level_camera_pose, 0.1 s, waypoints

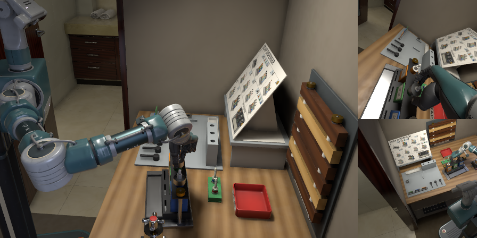R 12 595 836, -1 100 0, 26 0 97, 28, tips 14 25 124, 23 68 125, 6 68 125, -10 43 56, -22 42 51. Base. Camera 750, 1 47 88, 100 -2 0
R503649459499600500526500597028t500500500i500500500m500500500r500500500l500500500 B500500500

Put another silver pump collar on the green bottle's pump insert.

R503649459499600500577500564014t503522494i499491497m500490497r500499500
